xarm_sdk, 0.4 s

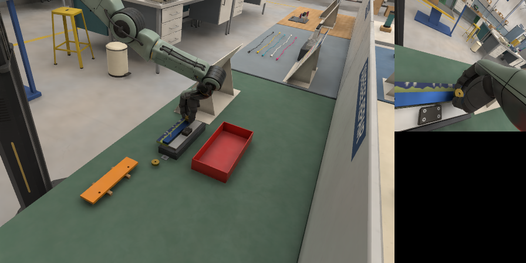R 554 -267 74, 1 0 -100, -8 100 0, 20, tips 20 36 149, 30 75 150, 8 75 150, -13 52 68. Base. Camera 118 -1179 712, 38 72 -57, 91 -41 10
arm.set_servo_cartesian([554.1, -266.9, 74.0, -179.9, 0.3, -175.4])
arm.set_gripper_position(144)
arm.move_thumb(20.0, 36.2, 148.7)
arm.move_index(30.4, 74.8, 149.9)
arm.move_middle(8.3, 75.0, 149.9)
arm.move_ring(-13.4, 51.8, 67.6)
base.move(0.0, 0.0, 0.0)

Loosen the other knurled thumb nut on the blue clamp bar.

arm.set_servo_cartesian([554.9, -266.0, 73.9, -180.0, -0.1, -182.5])
arm.set_gripper_position(155)
arm.move_thumb(19.9, 35.1, 148.7)
arm.move_index(30.4, 75.7, 149.8)
arm.move_middle(8.3, 76.1, 149.9)
base.move(0.1, 0.0, 0.0)
